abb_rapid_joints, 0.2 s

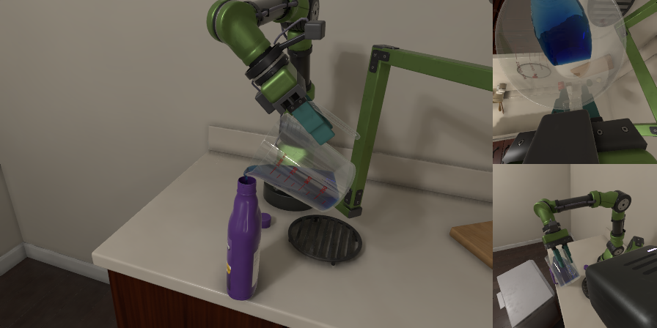R joints -37 11 1 85 0 122 30, 185 329 353, -59 38 -71, -54 -84 -1, 26. Camera 534 758 552, -40 -80 -44, -90 43 4
MoveAbsJ [-37.2,11.1,1.2,85.1,0.0,121.8,29.7], vmax, fine, tool0;
g_MoveTo 26.2;

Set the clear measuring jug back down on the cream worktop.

MoveAbsJ [-40.8,9.3,1.7,86.8,-1.8,115.0,36.1], vmax, fine, tool0;
g_MoveTo 0.6;
